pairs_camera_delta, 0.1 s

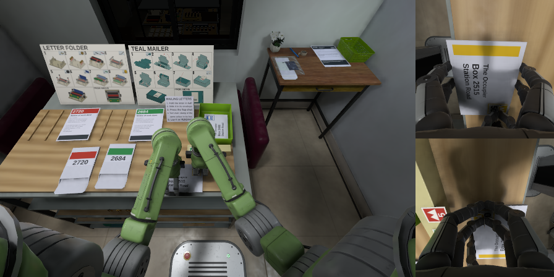R -28 126 737, -2 57 82, -1 82 -57, 0, tips 18 -7 146, 18 6 146, -18 5 147, -18 -8 146. L -138 159 731, -6 57 82, 0 -82 58, 115, tips 18 67 147, 18 -64 147, -18 -64 147, -18 67 147. Base. Head 0 55. Camera 723, 0 -57 -82

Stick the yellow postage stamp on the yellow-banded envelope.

R: position x=+0 y=+4 z=+2 rotation rx=-8.8 ry=+0.3 rz=-0.9 grip=+1 thumb thumb_x=+0 thumb_y=+3 thumb_z=-1 index index_x=+0 index_y=-4 index_z=-2 middle middle_x=+0 middle_y=-5 middle_z=-2 ring ring_x=+0 ring_y=+4 ring_z=-1 | L: position x=+0 y=+0 z=+0 grip=-15 thumb thumb_x=+0 thumb_y=-15 thumb_z=+3 index index_x=+0 index_y=+21 index_z=+3 middle middle_x=+0 middle_y=+27 middle_z=+2 ring ring_x=+0 ring_y=-25 ring_z=+3 | base forward=+0 left=+0 turn_left=+0.0
